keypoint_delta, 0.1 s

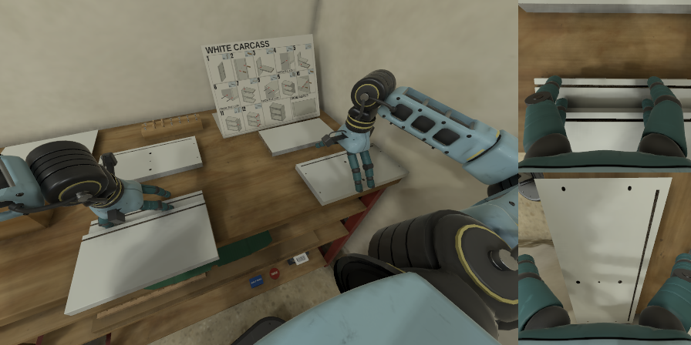R 234 395 402, 0 100 0, -36 0 93, 112, tips 19 -93 114, 19 93 114, -19 93 114, -19 -93 114. L -287 397 259, -14 93 35, 93 0 36, 112, tips 19 66 131, 19 -66 131, -19 -65 131, -19 67 131. Base. Head -35 46. Camera 437, 0 72 69, 100 0 0

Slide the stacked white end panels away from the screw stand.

R501493510504499499504502499t500508506i500489508m500490507r500511508 L500495501500499500499499501m500499500r500500500 B500500500
